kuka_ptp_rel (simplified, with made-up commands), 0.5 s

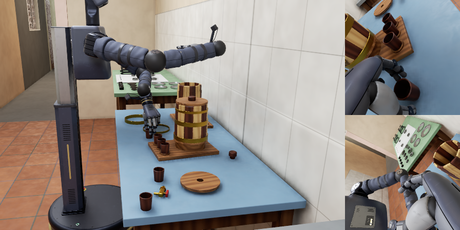R joints 77 44 -64 63 156 -105 22, 483 -199 456, -91 42 0, 40 87 -30, 54, tips 15 12 124, 24 81 126, 7 81 125, -10 40 66, -21 39 59. L joints 55 -3 -101 91 36 -51 33, 317 -222 40, 0 0 -100, -27 96 0, 56, tips 15 -11 124, 24 -82 125, 7 -82 125, -10 -40 66, -21 -39 59. Torso joints 732. Base. Camera 117 -1744 559, 20 94 -27, 98 -20 2

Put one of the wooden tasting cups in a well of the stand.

R: PTP_REL {A1 -2.78, A2 13.88, A3 -0.36, A4 14.98, A5 0.81, A6 7.93, A7 8.80}
R: GRIP(56.2)
L: PTP_REL {A1 -1.19, A2 0.17, A3 1.25, A4 0.14, A5 -0.42, A6 -0.94, A7 -1.27}
L: GRIP(39.2)
L: SET_thumb({thumb_x 0.1, thumb_y -8.0, thumb_z 0.0})
L: SET_index({index_x 0.7, index_y 8.9, index_z 0.4})
L: SET_middle({middle_x 0.0, middle_y 8.8, middle_z 0.0})
